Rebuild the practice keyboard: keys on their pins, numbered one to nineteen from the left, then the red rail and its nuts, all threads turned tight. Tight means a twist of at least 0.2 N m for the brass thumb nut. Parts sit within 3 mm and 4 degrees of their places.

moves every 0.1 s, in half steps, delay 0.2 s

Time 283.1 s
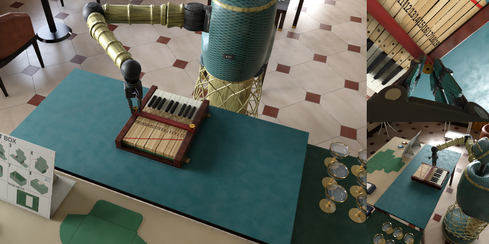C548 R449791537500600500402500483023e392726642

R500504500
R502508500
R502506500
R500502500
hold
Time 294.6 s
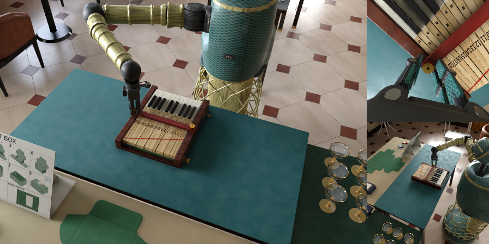C548 R449792537500600500520500402034e392727643

R502500500500396498500e500504502
R500498498500396498500
R500500500500398500500
R502500500500398500500e500500500
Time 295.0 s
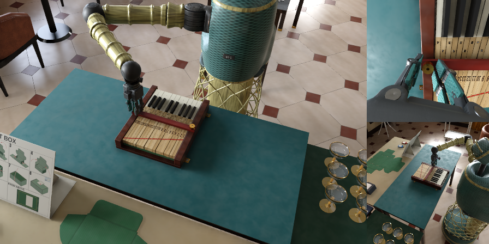C548 R449792537500600500584500445034e392727643

R502498500500396500500
R500498500500398500500
R500500500502398500500e500502496
R502498500502398500500
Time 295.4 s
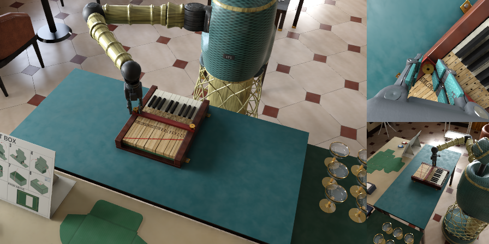C548 R449792537500600500598500519034e392727643

R502500500500396498500
R502500500500398498500e500506500
R502498500500398500500
R500500500500398500500
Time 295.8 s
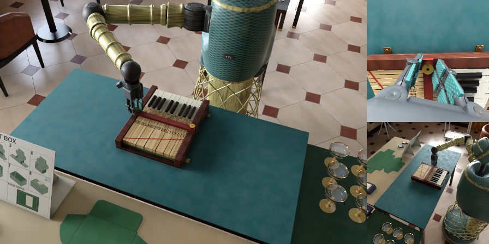C548 R449792537500600500548500588034e392727642

R500500500500396500500
R502498500500396498500e500502502
R502498500502396498500
R500500500502396500500
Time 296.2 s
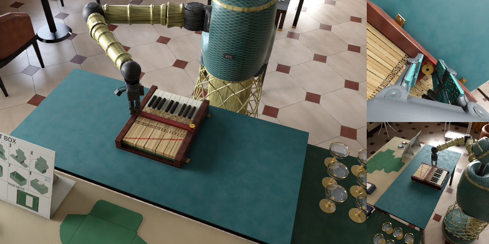C548 R449792537500600500482500598034e392727643

R502498498500398500500e500500498
R502500500500396498500
R500500500500398498500
R500498500500418500500e500502500
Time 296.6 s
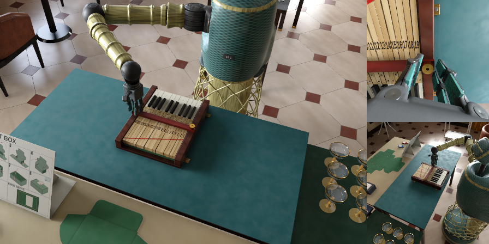C548 R449792537500600500418500557034e392727642

R502498500500456500500
hold
hold
R502500500500502500481
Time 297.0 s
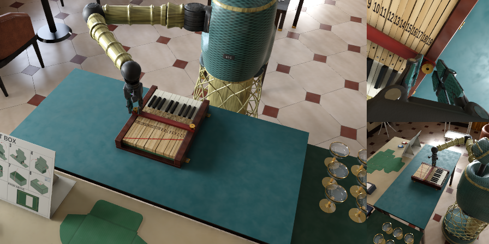C548 R449792537500600500401500513034e392727642

hold
hold
hold
hold
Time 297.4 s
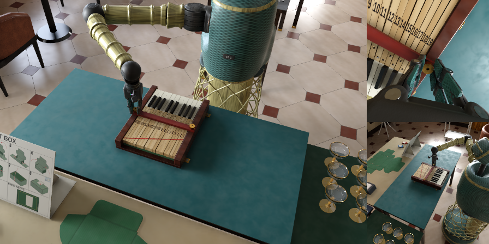C548 R449792537500600500401500513023e392727642

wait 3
R500498500500542502500
R500498500500586502500
R500498500500602502500e498504504
R500498500500602502500
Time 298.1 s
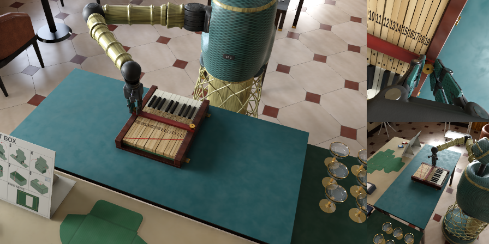C548 R449792537500600500406500535023e392727642

R500498500500602502500
R500498500500602502500
R500498500500604502500e500504498
R500498500500604502500
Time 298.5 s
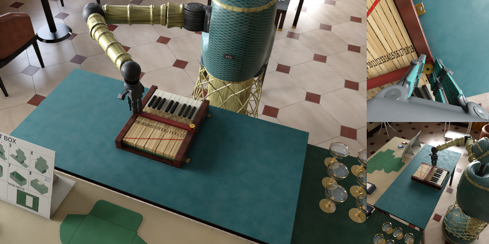C548 R449792537501600500466500594022e392727643

R500498500500604502500
R500498500500604502500
R500498500500602502500e500500500
R500498500502602502500
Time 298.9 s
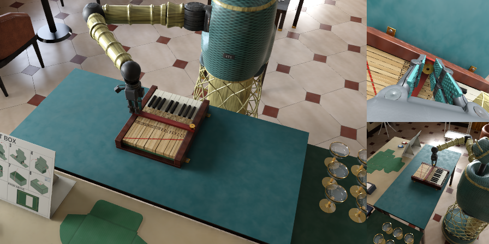C548 R449792537501600500534500594022e392727643

R500498500502602502500
R500498500500604502500e500504498
R500498500500604502500
R500498500500604502500
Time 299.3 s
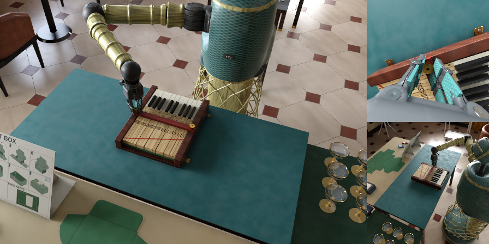C548 R449792537501600500590499544022e392727642

R500498500500604502500
R500498500500602502500e500504500
R500498500500602502500
R500498500500602502500
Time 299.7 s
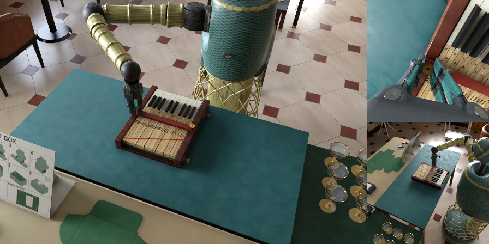C548 R449792537501600500595499468022e392727643

R500498500500604502500
R500498500502604502500e500502496
R500498500502604502504
R500498500500602502500
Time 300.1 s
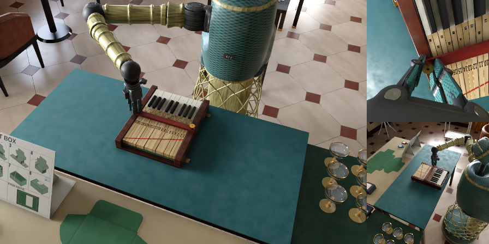C548 R449792537501600499545499411022e392727643

R500498500500602502500
R500498500500604502500e500504498
R500498500500604502511
R500498500500572502500
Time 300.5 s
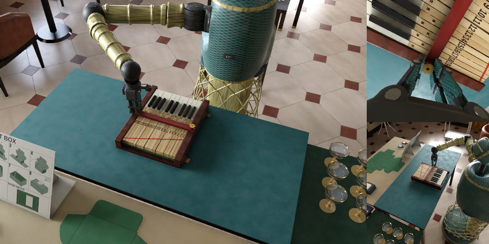C548 R449792537501600500469500405023e392727643

R502498500
R502498500500474500500
R502500500500428500500
R502500500502404500500e500502496
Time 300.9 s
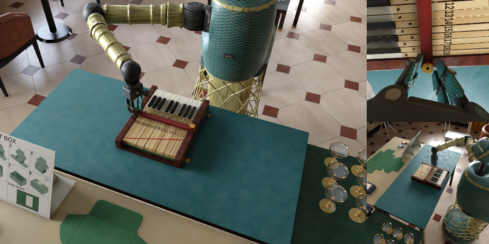C548 R449792537500600500440500420034e392727643

R502500500502398500500
R502500500500398498500
R500498500500396498500e500502502
R500498500500396500500
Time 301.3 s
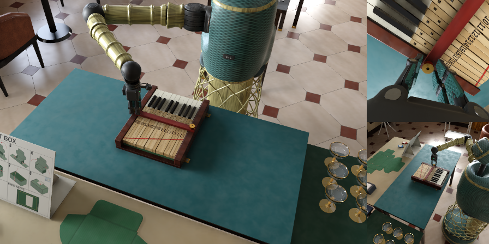C548 R449792537500600500501500400034e392727642

R502500500500396500500
R502500500502398500500e498502500
R502498500502396500500
R500500500500396500500
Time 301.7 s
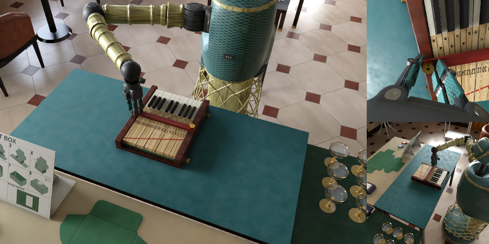C548 R449792537500600500571500429034e392727643

R500500500500398498500
R502498500500396498500e500502502
R502498498500396500500
R502500500500396500500
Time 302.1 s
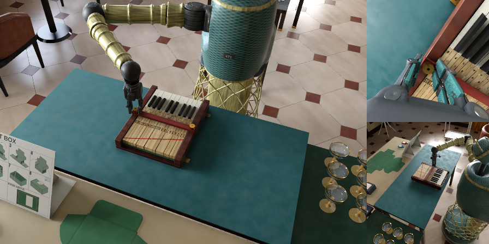C548 R449792537501600500600499510034e392727643

R502498500502398500500e498504500
R500498500500398500500
R500500500500396500500
R502500500500398500500
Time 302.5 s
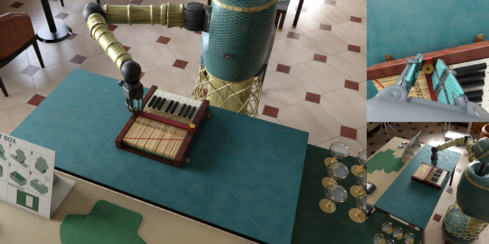C548 R449792537500600500564500577034e392727642

R502498500500398500500e500506500
R502500500502396498500
R500500500502398498500
R500500500500398500500
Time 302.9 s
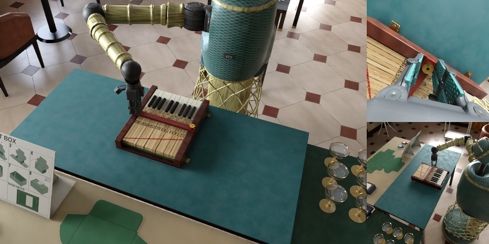C548 R449792537500600500500500600034e392727642

R502498500500396500500e500500500
R502498500500398500500
R502500500500396498500
R500498500500396498500e500506502
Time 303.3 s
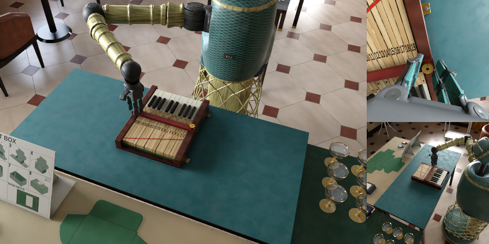C548 R449792537500600500424500565034e392727642

R500498500500416500500
R502500500500458500500
R502500500
hold
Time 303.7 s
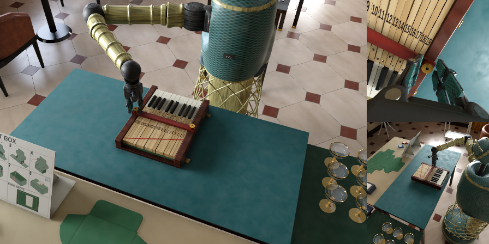C548 R449792537500600500401500512034e392728643

R500500500500502500481
hold
hold
hold
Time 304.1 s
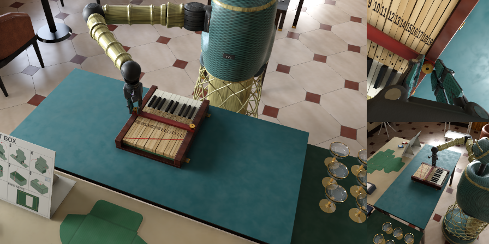C548 R449792537500600500401500512023e392728643

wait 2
R500498500500544502500
R500498500500586502500
R500498500500602502500
R500498500500604502500e500504498
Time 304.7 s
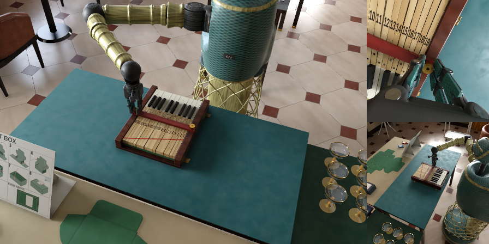C548 R449792537500600500406500534023e392727643

R500498500500604502500
R500498500500604502500
R500498500500602502500
R500498500500604502500e500504498
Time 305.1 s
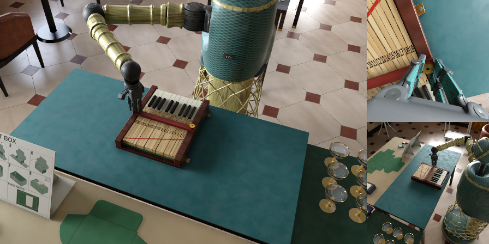C548 R449792537501600500466501594023e392727643

R500498500502604502500
R500498500502604502500
R500498500500602502500
R500498500500602502500e500500500
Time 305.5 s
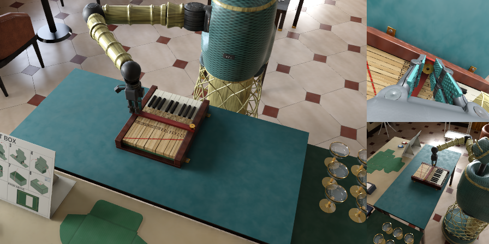C548 R449792537500600500542500591023e392727642

R500498500500602502500
R500498500500604502500
R500498500500604502500e500504498
R500498500500602502500
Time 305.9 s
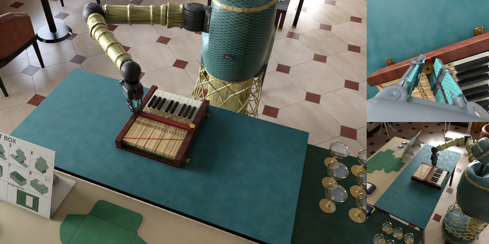C548 R449792537501600500594499535023e392727643

R500498500500602502500
R500498500500602502500
R500498500500604502500e500500500
R500498500500604502500
